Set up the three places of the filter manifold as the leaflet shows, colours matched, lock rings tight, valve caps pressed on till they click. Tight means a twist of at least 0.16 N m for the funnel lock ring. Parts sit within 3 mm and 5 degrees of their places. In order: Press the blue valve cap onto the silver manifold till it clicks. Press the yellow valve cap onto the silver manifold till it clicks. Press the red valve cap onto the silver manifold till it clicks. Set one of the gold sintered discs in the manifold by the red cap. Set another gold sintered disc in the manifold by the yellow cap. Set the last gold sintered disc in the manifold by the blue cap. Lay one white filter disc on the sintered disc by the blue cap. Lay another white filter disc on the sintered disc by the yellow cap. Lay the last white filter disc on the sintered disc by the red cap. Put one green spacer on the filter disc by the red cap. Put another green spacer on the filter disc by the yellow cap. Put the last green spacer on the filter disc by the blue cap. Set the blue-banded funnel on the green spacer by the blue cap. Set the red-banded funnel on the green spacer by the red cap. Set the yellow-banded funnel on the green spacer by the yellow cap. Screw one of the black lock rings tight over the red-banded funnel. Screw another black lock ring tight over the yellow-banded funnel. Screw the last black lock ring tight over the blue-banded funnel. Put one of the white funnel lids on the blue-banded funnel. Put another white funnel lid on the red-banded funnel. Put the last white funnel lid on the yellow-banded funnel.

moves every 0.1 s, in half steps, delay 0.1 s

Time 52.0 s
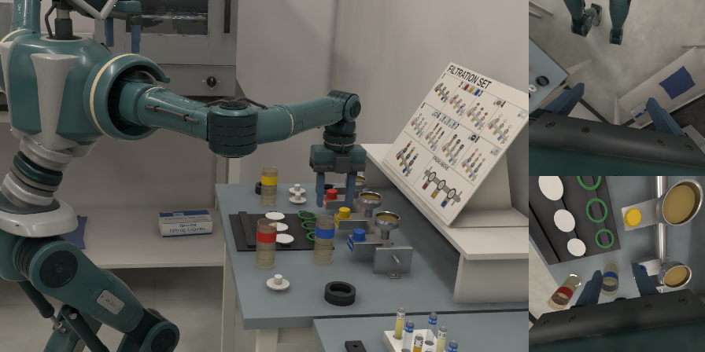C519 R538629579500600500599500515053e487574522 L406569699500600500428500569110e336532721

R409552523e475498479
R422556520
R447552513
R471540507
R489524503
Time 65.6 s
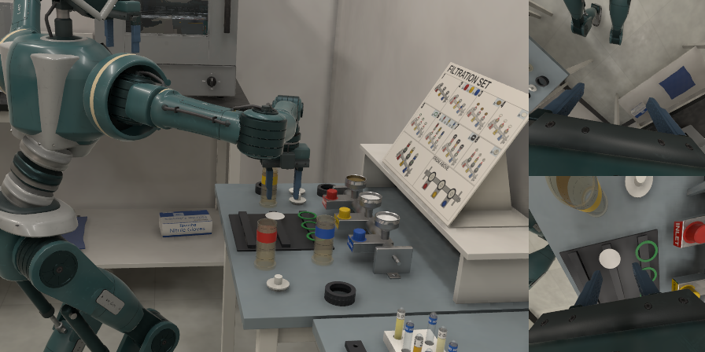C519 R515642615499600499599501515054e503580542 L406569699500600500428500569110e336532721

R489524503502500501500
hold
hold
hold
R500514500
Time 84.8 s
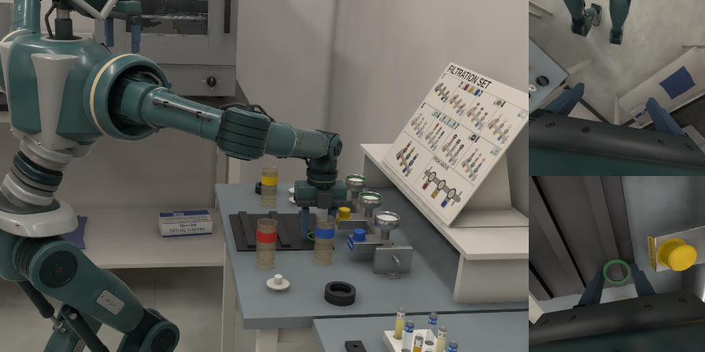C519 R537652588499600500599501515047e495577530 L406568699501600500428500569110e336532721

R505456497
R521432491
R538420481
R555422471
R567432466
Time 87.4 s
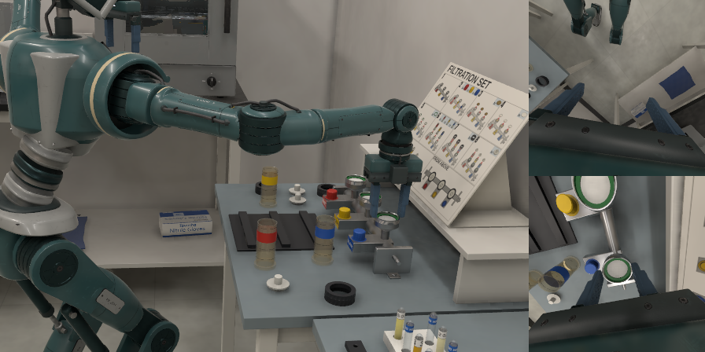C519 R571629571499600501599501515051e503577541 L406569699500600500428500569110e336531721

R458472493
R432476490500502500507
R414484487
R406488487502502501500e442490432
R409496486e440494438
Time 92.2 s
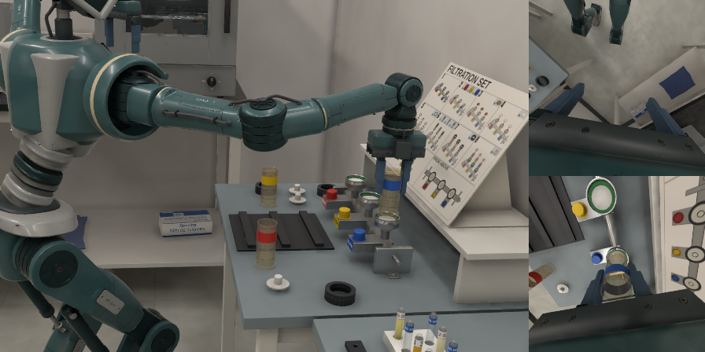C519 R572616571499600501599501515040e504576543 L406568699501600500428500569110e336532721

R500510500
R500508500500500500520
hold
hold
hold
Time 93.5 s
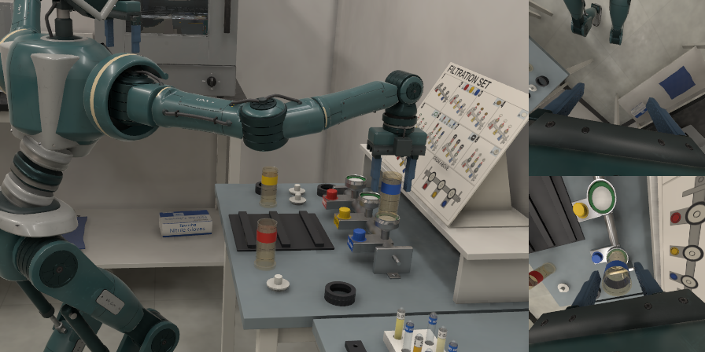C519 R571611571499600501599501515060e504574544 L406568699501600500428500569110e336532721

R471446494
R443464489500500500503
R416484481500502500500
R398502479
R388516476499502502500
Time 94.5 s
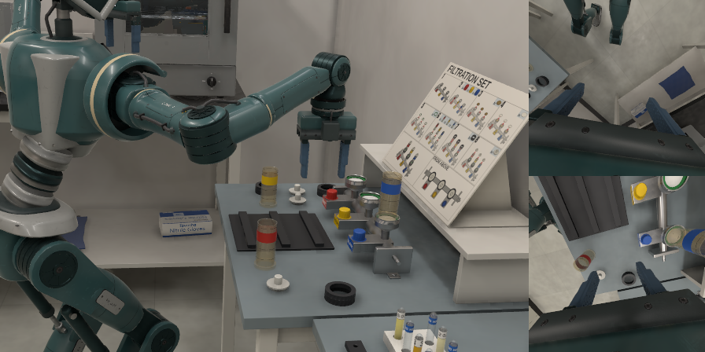C519 R528609562500600500599500512066e472573512 L406568699500600500428500569110e336531721

R406556481501502502500e411500461
R419560484502504501500
R445556489
R469544494
R488526499
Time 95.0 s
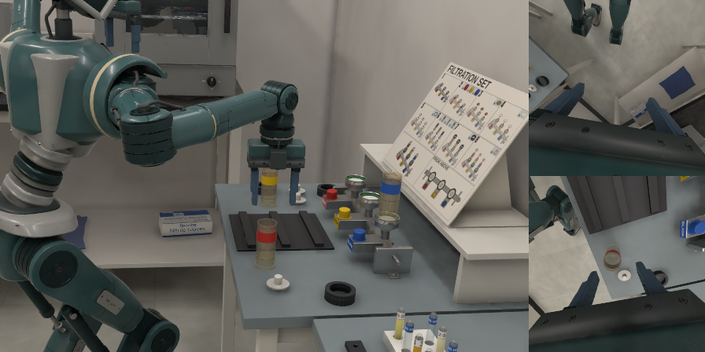C519 R508623558500600500600500510066e454573505 L406568699501600500428500569110e336532721

hold
R500500500
hold
R500502500
R500522500
R500544500
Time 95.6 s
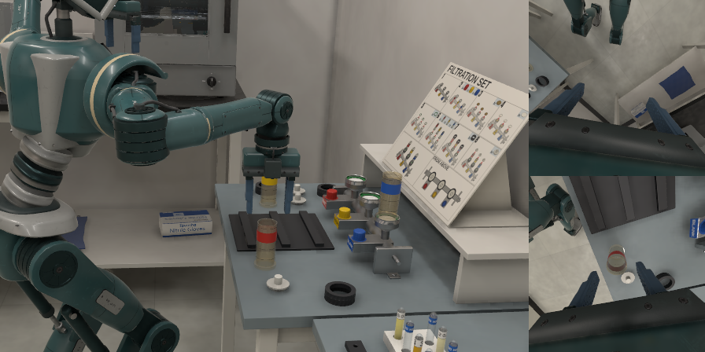C519 R507626558500600501600500510066e454573505 L406568699501600500428500569110e336532721

R501558498e502504501
R500564500e506508502
R500556500
R500542500500500500471
R500524500
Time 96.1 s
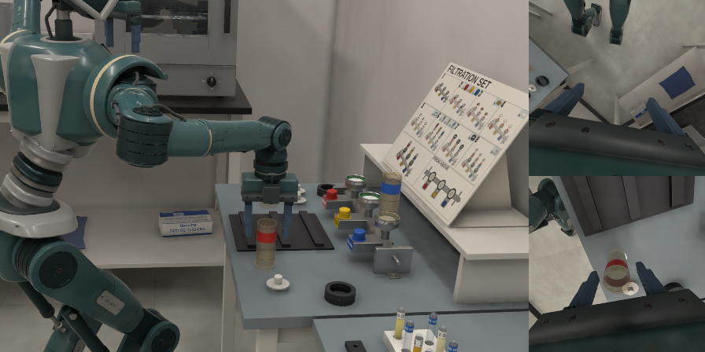C519 R508641557499600500600501510066e455573505 L406568699500600500428500569110e336532721

R500510500
hold
hold
R500500500
hold
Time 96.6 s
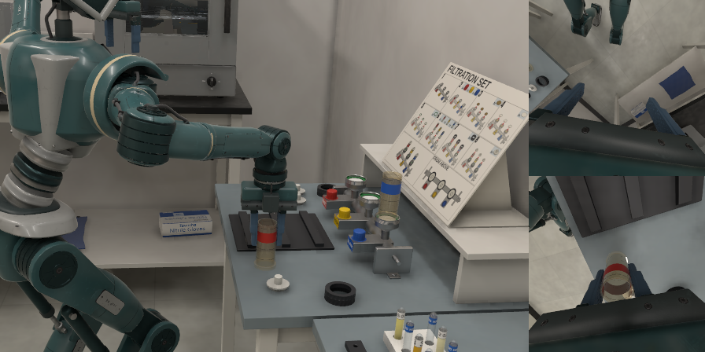C519 R508643558499600500600500510040e456573505 L406568699501600500428500569110e336532721

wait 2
R501478502
R508454508
R521438529e529504508
R538432550500498500500e561512519
R551436566
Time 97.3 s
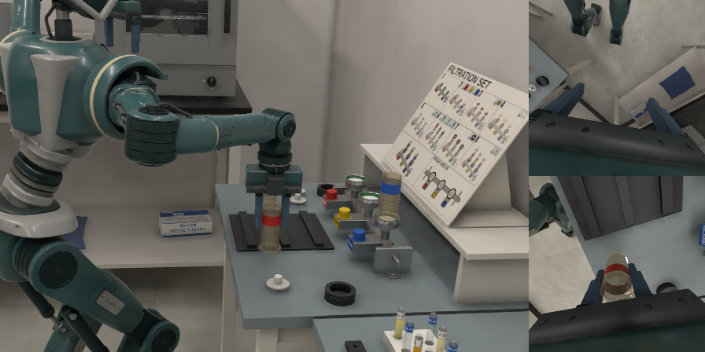C519 R512631563499600500599500510040e462574507 L406568699501600500428500569110e336532721

R556444575
R559454580500498500500
R562458583
R564462584500498500500
R562466583500498500500
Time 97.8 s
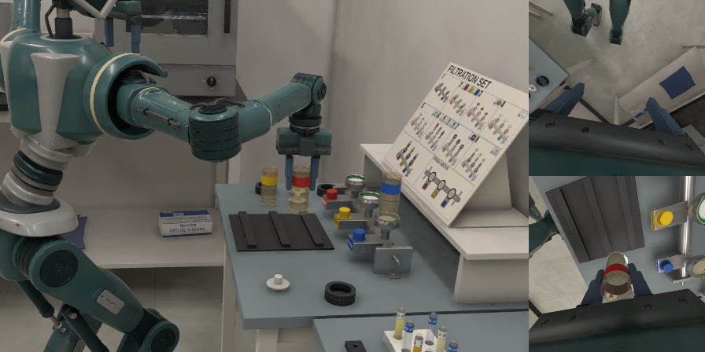C519 R528618584499600500599501512040e487574523 L406569699501600500428500569110e336531721

R562472583
R566474584501498498500
R566476584
R566478586500498500500
R566482586e548490600 Le501500498
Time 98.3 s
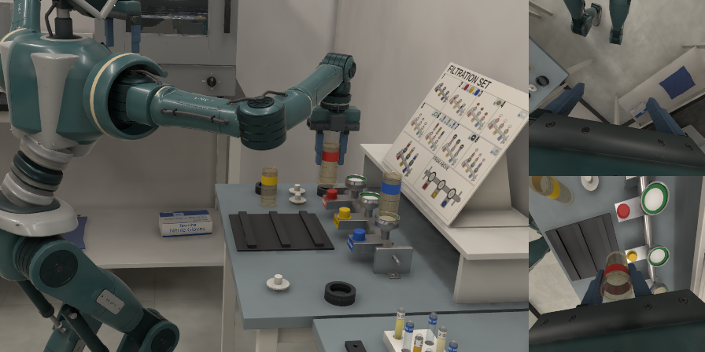C519 R545611607498600500599502514040e506574547 L406568699501600500428500569110e336531721

R566488586501498498500
R566494584
R560502576501498498500
R545512556
R528520535
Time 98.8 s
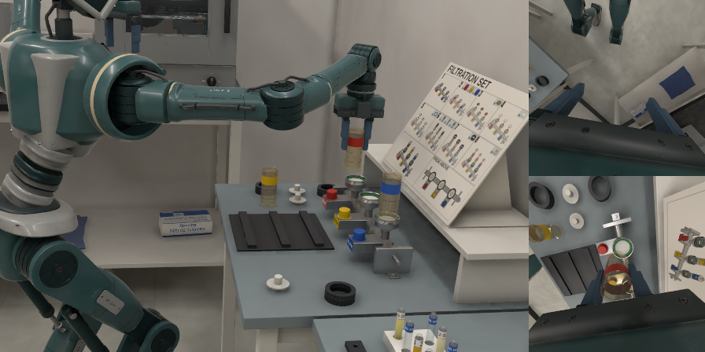C519 R561610628498600501599502515040e513572573 L406569699501600500428500569110e336531721

R513516512
hold
hold
R500500500
hold
R500510500
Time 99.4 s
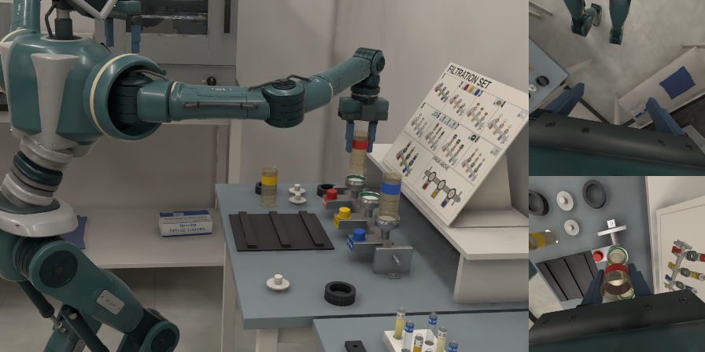C519 R562612630499600501599501515040e513573575 L406568699500600500428500569110e336531721

R500518500
R500520500
R500516500
R500512500
R500510500
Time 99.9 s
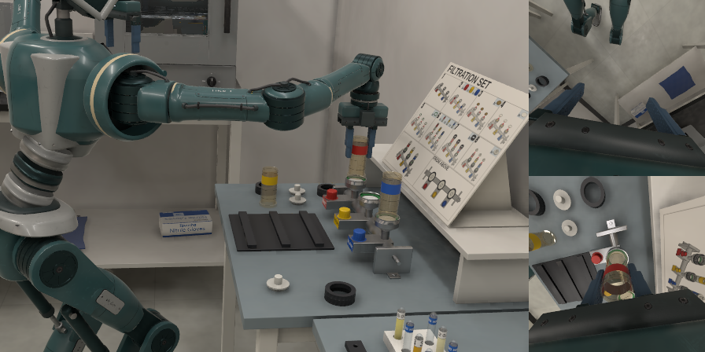C519 R562616630499600501599501515040e513574575 L406568699501600500428500569110e336531721

R500508500
R500506500500500500520
hold
hold
hold
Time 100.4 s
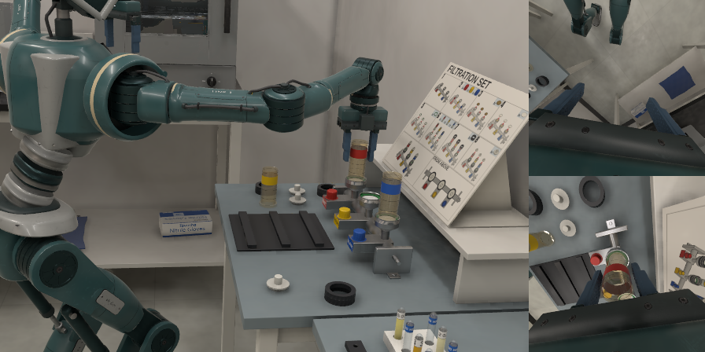C519 R562618630499600501599501515060e513575575 L406568699501600500428500569110e336531721

hold
hold
R500480500
R500458500
R499434502
R495422503
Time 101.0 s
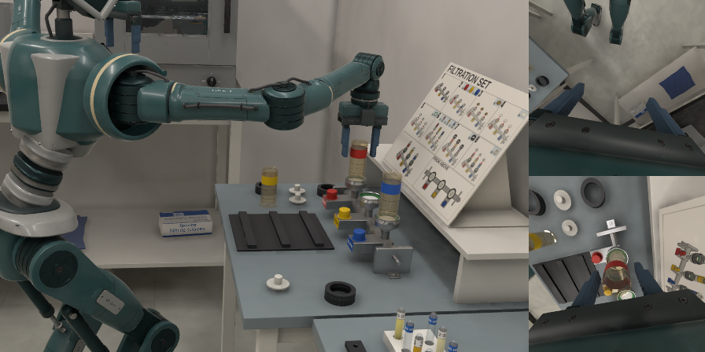C519 R562612630499600501599501515060e513572576 L406568699501600500428500569110e336531721

R480432505
R461450508500500500503
R434476515500498500500
R414496520
R404516524499498502500
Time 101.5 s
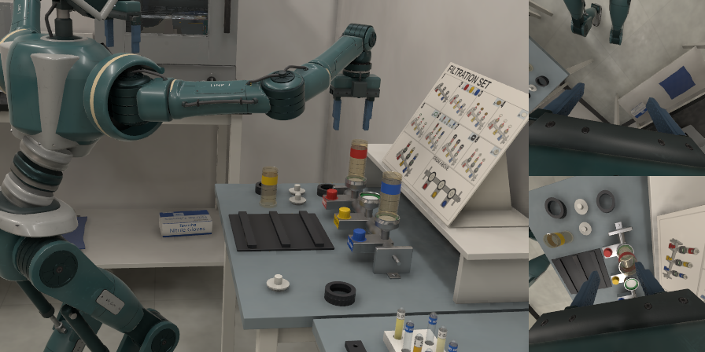C519 R551599633499600501599500516063e513569572 L406568699500600500428500569110e336531721

R403528523499498502503
R404540524e498512479
R406546524500498500500
R409552521
R414558520499496502500
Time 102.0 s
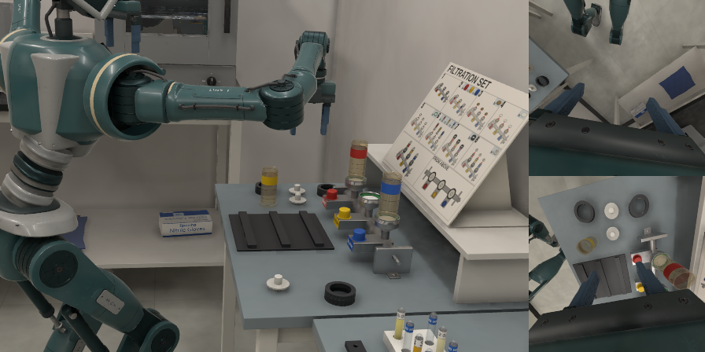C519 R526608638500600500598500518066e512573567 L406568699500600500428500569110e336531721

R424562519
R436564516
R458554511
R478542506
R491524502
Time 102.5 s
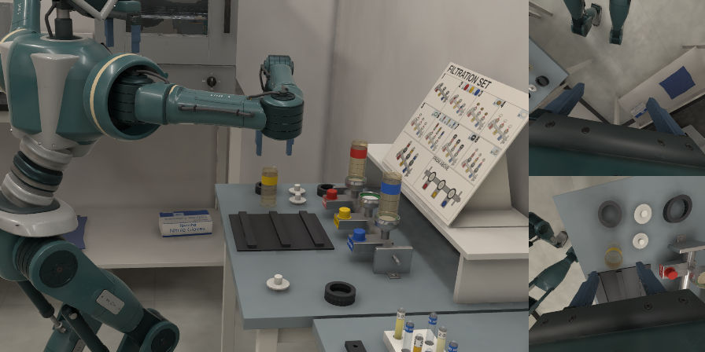C519 R510623642500600499598501519066e512578568 L406568699500600500428500569110e336531721

hold
hold
hold
R502520501
R502544501
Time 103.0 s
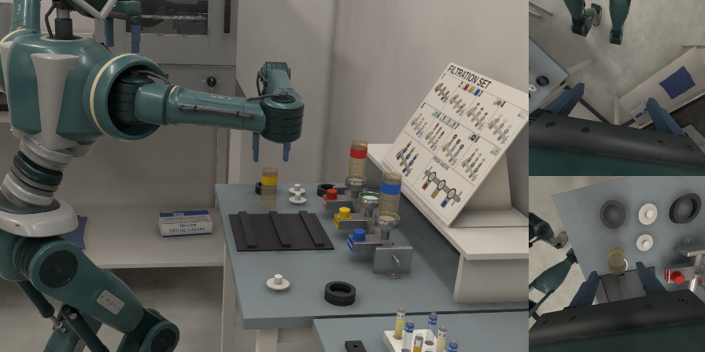C519 R509626642499600499598501519066e512579568 L406568699501600500428500569110e336531721

R500562500
R500564500
R500558500
R500542500500498500471
R500524500
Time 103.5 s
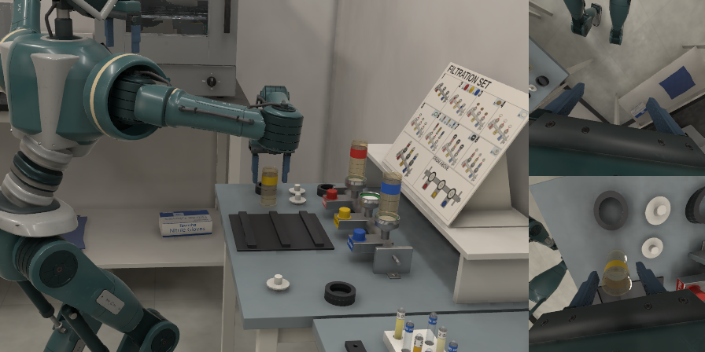C519 R510641642499600499598501519066e512585568 L406568699501600500428500569110e336531721

R500510500
R500502500
hold
hold
hold
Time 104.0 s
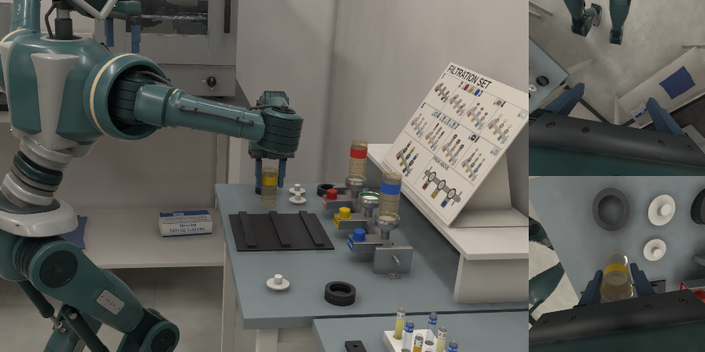C519 R509643642499600499598501519041e512585568 L406568699501600500428500569110e336531721

R500500500
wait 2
R502480499
R507460496e502478494
R523442483502502501500
R542434468
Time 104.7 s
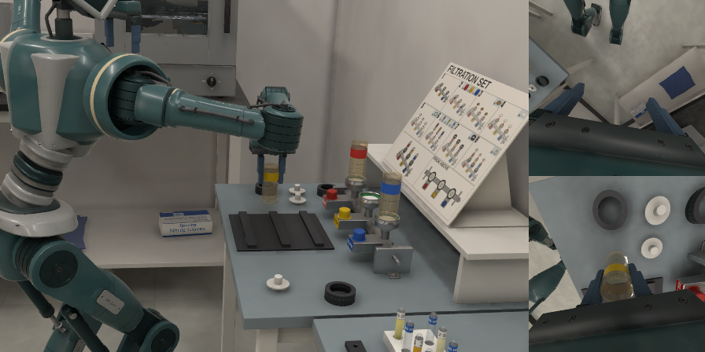C519 R511637642499600500598501519041e512581566 L406569699500600500428500569110e336531721

R557436457500502500500
R567442450
R570450447
R575456446500502500500
R577460444
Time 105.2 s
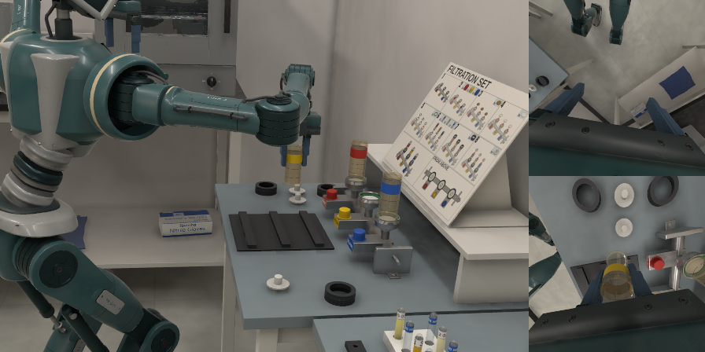C519 R527621629499600500598501518041e510577556 L406568699501600500428500569110e336531721

R578464442498502499500
R578468442498502499500
R578472440
R578476440501502498500
R580480441
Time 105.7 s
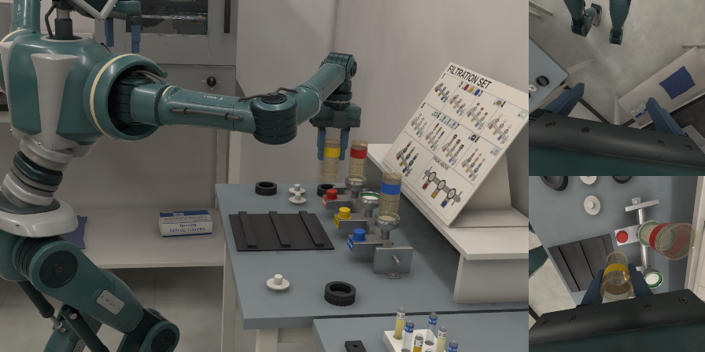C519 R548612614498600501599502517041e508575553 L406568699501600500428500569110e336531721

R577486444498502499500
R572494449498502499500
R552506462
R533514478
R515510492
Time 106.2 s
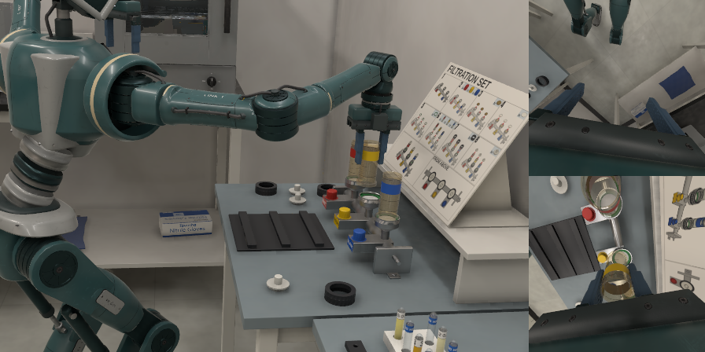C519 R566611601498600501599502515041e509574556 L406568699501600500428500569110e336531721

R505504497
hold
hold
R499510502
R499520502
